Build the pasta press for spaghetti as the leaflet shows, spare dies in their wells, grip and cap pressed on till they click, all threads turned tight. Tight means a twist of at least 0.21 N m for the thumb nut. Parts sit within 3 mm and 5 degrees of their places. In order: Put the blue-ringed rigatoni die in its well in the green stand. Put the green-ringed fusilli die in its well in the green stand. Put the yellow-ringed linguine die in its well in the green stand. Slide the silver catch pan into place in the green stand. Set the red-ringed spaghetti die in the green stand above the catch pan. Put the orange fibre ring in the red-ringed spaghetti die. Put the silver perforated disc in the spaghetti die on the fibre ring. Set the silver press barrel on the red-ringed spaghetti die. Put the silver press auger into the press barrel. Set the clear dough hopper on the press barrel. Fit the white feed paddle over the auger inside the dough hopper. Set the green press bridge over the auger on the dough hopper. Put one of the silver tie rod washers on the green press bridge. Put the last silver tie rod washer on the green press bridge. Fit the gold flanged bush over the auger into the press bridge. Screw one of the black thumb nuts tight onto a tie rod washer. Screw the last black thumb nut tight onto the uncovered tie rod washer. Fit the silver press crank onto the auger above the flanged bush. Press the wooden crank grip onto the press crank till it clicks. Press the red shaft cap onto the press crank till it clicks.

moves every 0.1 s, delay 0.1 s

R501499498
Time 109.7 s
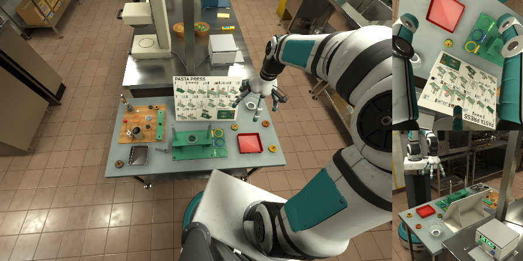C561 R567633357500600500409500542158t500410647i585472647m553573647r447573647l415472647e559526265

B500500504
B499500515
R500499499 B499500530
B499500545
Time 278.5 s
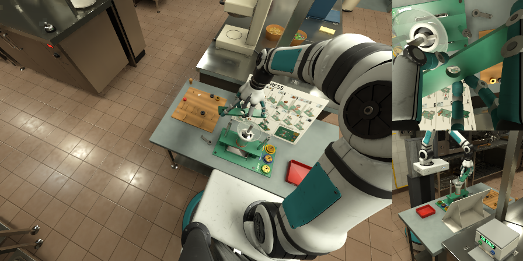C561 R558642353490599495498504600033t500466646i600467640m510516646r488516646l410470644e558528269

R514490477496517497500
R514491477496517496500
R513494478496517496500m500485493r501489495
R512497479496516497500
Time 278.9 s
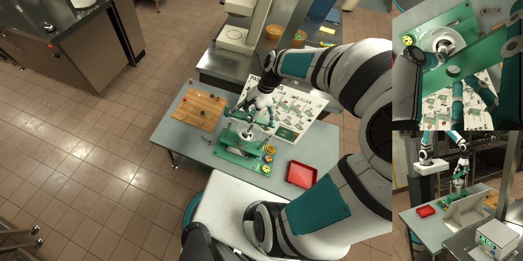C561 R564638343494599491527510596033t500466646i600467640m510516646r488516646l410470644e559525260

R510502483497514497500
R507506488498509498500
R504507493499504499500
R502504496
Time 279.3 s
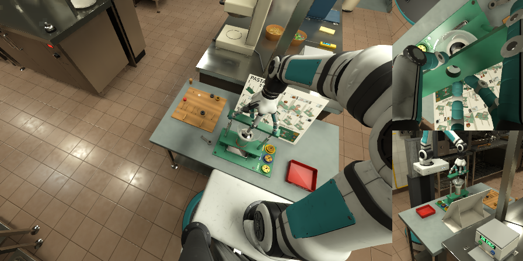C561 R567640338495599489541512591033t500466646i600467640m510516646r488516646l410470644e559525258

hold
Rm501484493r500489495
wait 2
R501500500502499497500
R501502501504498494500
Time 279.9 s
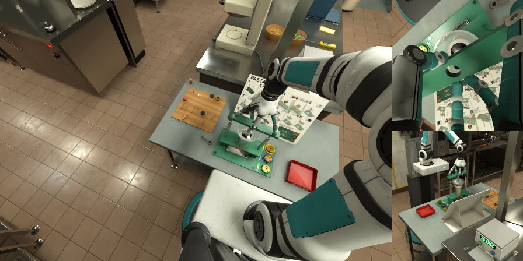C561 R567642337497599490541510591033t500465646i600466640m511516646r488516646l410470644e559525258

R500506502504497494500m502485493r499490496
R500509501504498495500
R500511500
R500510499
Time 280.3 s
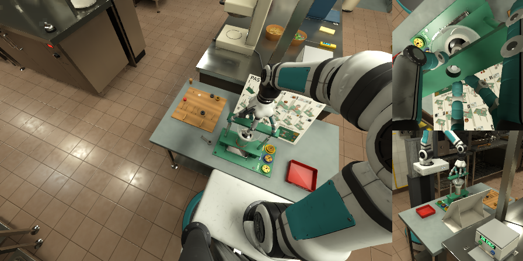C561 R567645339504600495539503592033t500465646i600466640m511516645r488516646l410470644e558525258

R501509499
R501506499
R501502499
hold
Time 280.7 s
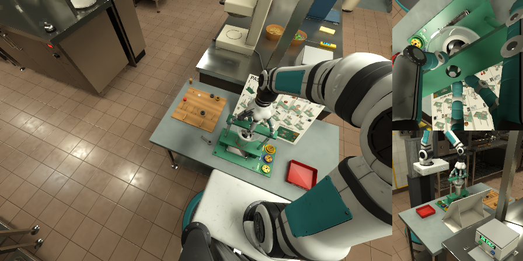C561 R567649339504600495539503592033t500465646i600466639m511516645r488516646l410470644e558525261

hold
R500509498t500518492i499501501m503484494r498490497
R500518499
R501518499
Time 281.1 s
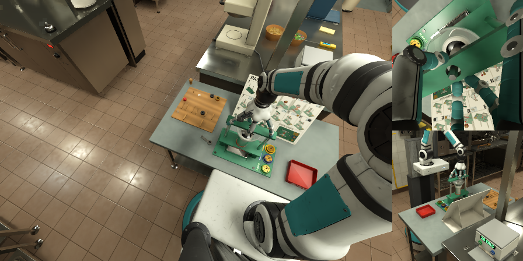C561 R567653339504600495539503592033t500465646i600466640m511516646r488516646l410471644e558526264

R501512499
R501506498
hold
hold
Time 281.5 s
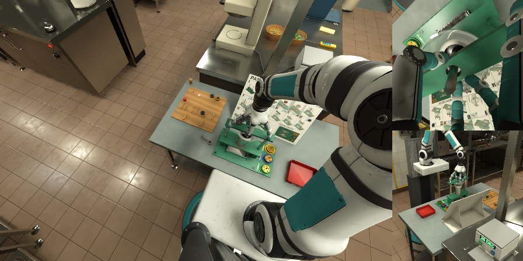C561 R567657339505600495539503592033t500465646i600466640m511516646r488516646l410471644e559527266

R500500498t500514494i501501499m498491496r501494498
Rt500505498i500501500m501496499r500497499l501500500
Rt500499500i501500500m501500500r499500500l500499500
Rm501500500r499500500l500499500
Rt500499500i501500499m502500500r499500500l500500501
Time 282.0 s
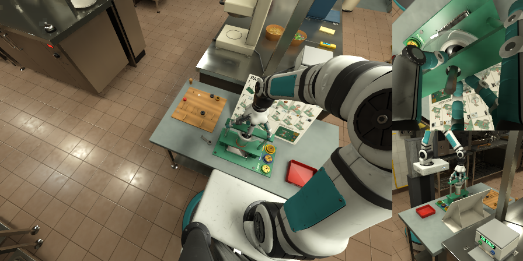C561 R567657339505600495539503592035t500464647i599466640m511517646r488517646l409470644e558527266

Rm502500500r499501500l500501500
R501500499t500497500i502499499m503502500r498502500l501501500
Rt500493500i504499497m507507500r494507500l495499498
Rt500494500i508498494m510511500r492510500l489497494
Rt500498500i509498493m507509500r493510500l488496492
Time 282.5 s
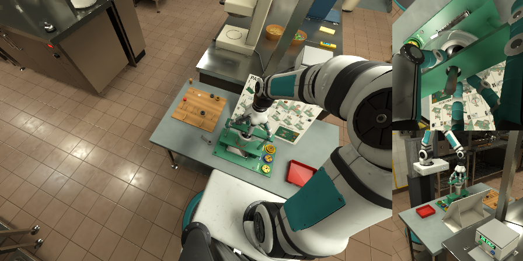C561 R567657339505600495539503592043t500460647i601466638m514520646r486519646l408470643e559527266

R500498499t500501500i508498493l486495490
R500490499t500502500i505499495r498503500l488496491
R501480499t500503500i503500497m500501501l491497493
R501470498t500503500i503500498
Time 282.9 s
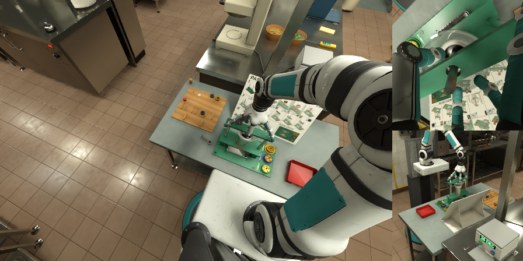C561 R567655339504600495539503592059t500459647i608464633m521529646r479529647l390464632e558526263

R501466498t500503500i502500498
R500470499t500503500i504499496
R500479499t500503500
R501489500
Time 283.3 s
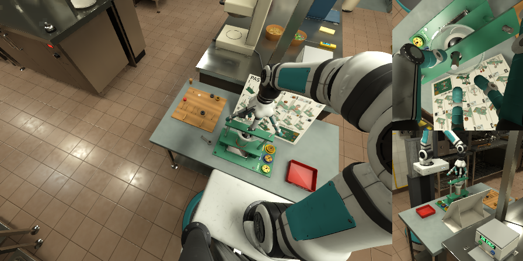C561 R567643339504600495539503592057t500462647i610464632m521529647r479529647l388463630e558524257

R501496500
hold
hold
Rt500497501m502502501r498502501
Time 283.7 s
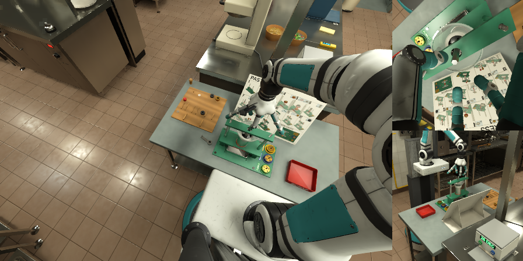C561 R567640339504600495539503592056t500464647i613464629m521529647r479529647l388463630e558524256

Rt500484504m509512503r491513504
Rt500465505m520528504r482525504
Rt500457500m525534500r474536500
Rt500465496m523532496r479529497
Rt500479495m515520495r484522495
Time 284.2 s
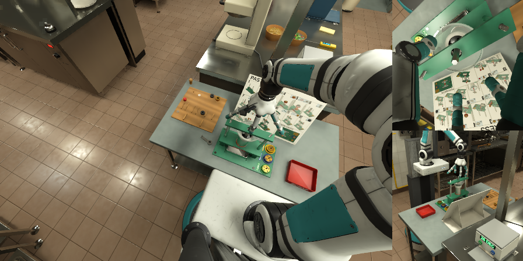C561 R567640339504600495539503592115t500432652i613464629m538553651r463551651l388463630e558524256

Rt500488497r492511497
hold
hold
hold
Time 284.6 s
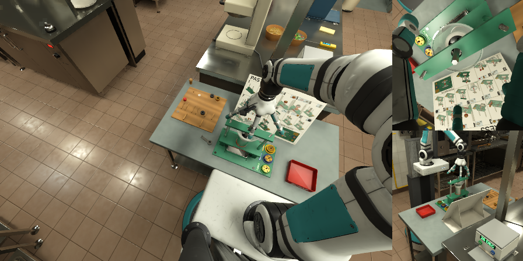C561 R567640339504600495539503592158t500409646i613464629m552572647r447573647l388463630e558524256

Rt500501500 B500504500
B499511500
B498521500
B497531500
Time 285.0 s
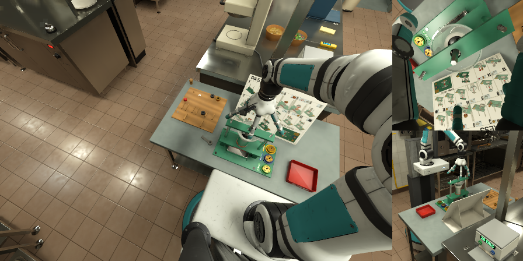C561 R567641339504600495539503592158t500409646i613464629m553572647r447573647l388463630e557524256

B496539500
B496545500
B495551500
B495555500
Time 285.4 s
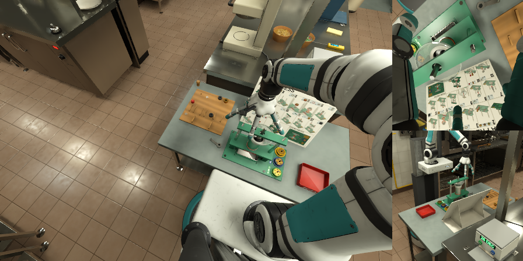C561 R567640339504600495539503592158t500410646i613464629m553572647r447573647l388463630e555524257

B495557500
B495558500
B495557500
B495554500
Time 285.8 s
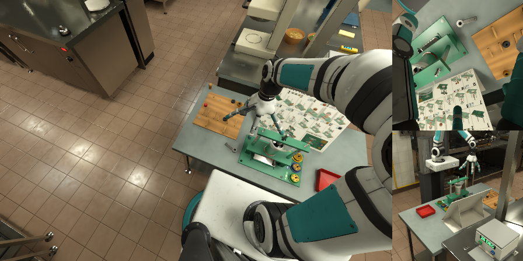C561 R567640339504600495539503592158t500410646i613464629m553572647r447573647l388463630e555524257

B495549500
B496543500
B497536501
B497528501
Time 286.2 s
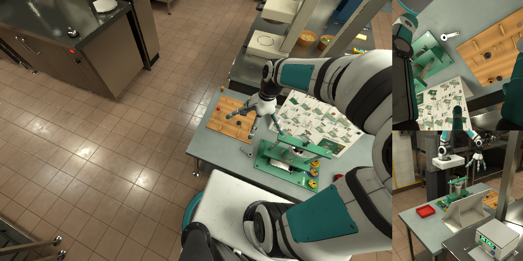C561 R568640339504600495539503592158t500410646i613464629m553572647r447573647l388463630e557524256

B498519500
B499509500
hold
hold
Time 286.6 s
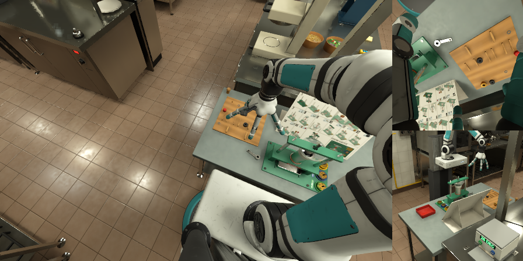C561 R568640339504600495539503592158t500410646i613464629m553572647r447573647l388463630e559524255

hold
hold
hold
hold
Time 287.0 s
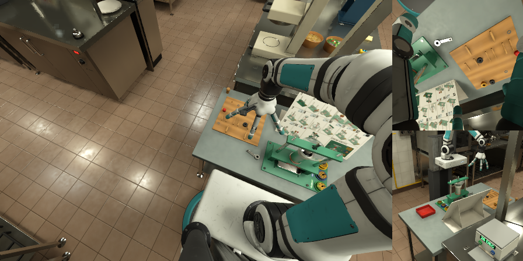C561 R567640339504600495539503592158t500410646i613464629m553572647r447573647l388463630e558524256

hold
R501495500t500503500m498498500r502498500
R501492502t500507500m496495500r504495500
R501493506t500509500m495493500r505493500
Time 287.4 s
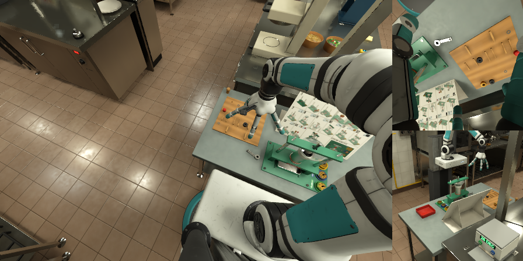C561 R567639340504600495539503592158t500413647i613464629m551570647r449571647l388463630e558524256

R502498511500499500500t500510500m494492500r506492500
R503504517t500510500m494492500r506491500
R504510521501498501500t500508500m494491500r506491500
R504513523t500506500m494491500r506492500
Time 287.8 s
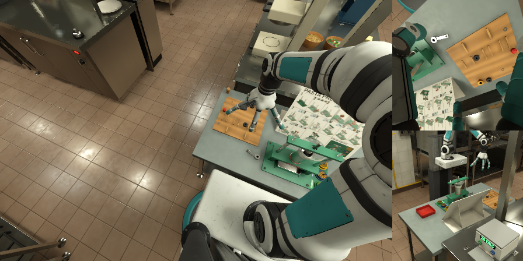C561 R568640345504600495538503593135t500424647i613464629m544561647r455561647l388463630e558525260

R505515524501498500500t500505500m493491500r506492500
R504517524501498500500t500506500m493491500r506492500
R504518524t500507500m493491500r506492500
R504518524501499501500t500508500m493491500r506491500
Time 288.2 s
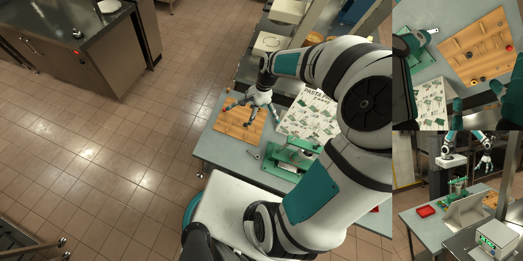C561 R570648358504600496535503594111t500433647i613464629m535549647r463551647l388463630e560530275

R504518523501498501500t500508500m493491500r506491500
R504518522t500508500m493490500r507491500
R504519522501498500500t500508500m493490498r507491500
R504519523t500508500m493490493r507491496
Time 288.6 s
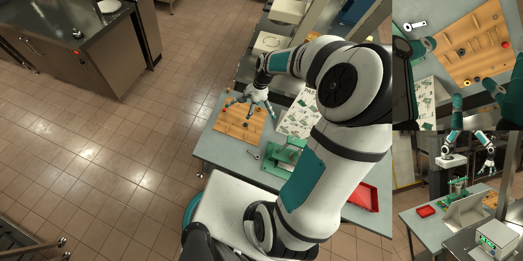C561 R572656368503600496533503595086t500443647i613464629m527538647r471540647l388463630e561536286

R503520523501498501500t500509500m493490490r507490492
R503520522t500510500m494491488r507490489
R504520521501499500500t500511496m494492492r506491489
R504520522502499500500t500511493m494492496r506492493
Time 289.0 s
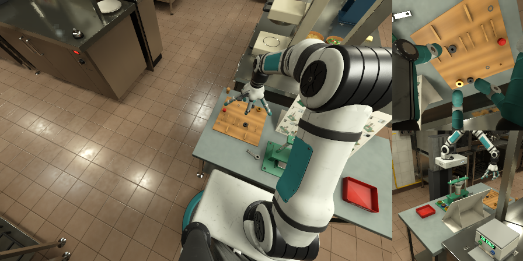C561 R573664377502600496531503595061t500453647i613464629m520527635r479529638l388463630e562542294

R504520522502498501500t500511489m494491498r506492496
R504520521t500511489m497495499r506492498
R504520521501499500500t500511493m497496500r503495500
R503521521501498500500t500509497m498498500r503496500
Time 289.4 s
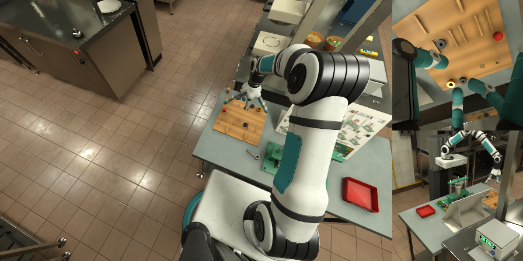C561 R574674387501600498529502596037t500468634i613464629m514519633r486520632l388463630e564551304

R503521521t500507499
R503521521501499500500t500505500
R504521521501499501500t500505500
R504522520501498501500t500503499i499500501m499499499r501499499
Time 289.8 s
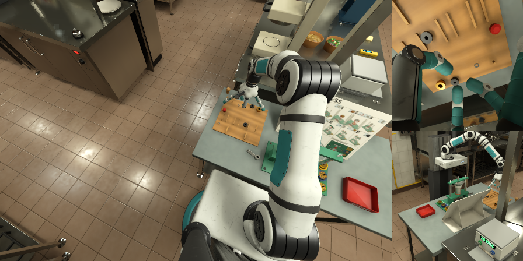C561 R576683396501600498527502596028t500477633i613464629m512517633r488517633l388463630e565562312

R504522520t500502500i501500500m500499500r500501500
R503522520502499500500m501500500r500501500
R503522519502498500500m501500500
R503523518
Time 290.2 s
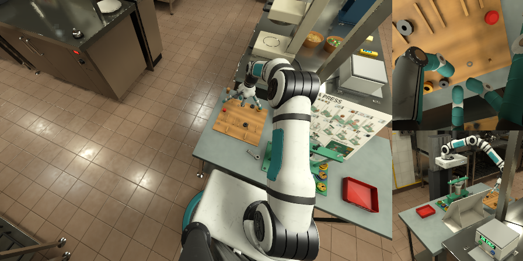C561 R577693405501600499525501597026t500479633i613464629m512517632r488517632l388463630e566575319

R502523517501499500500
R502521515
R502518512501499501500r500499500
R502516509
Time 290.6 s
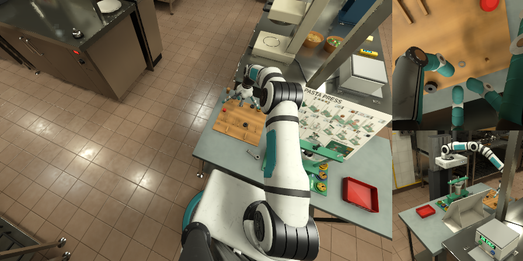C561 R578703413500600499523501597026t500479633i612464630m513517632r488518632l388463630e567589324

R502514507
R501511504
R500508501
hold
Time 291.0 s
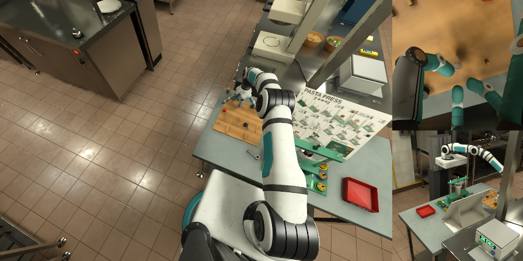C561 R579709416500600499522501597026t500479633i612464630m513517632r488517632l388463630e568598326

R500500499
hold
hold
R502506498
R502513498
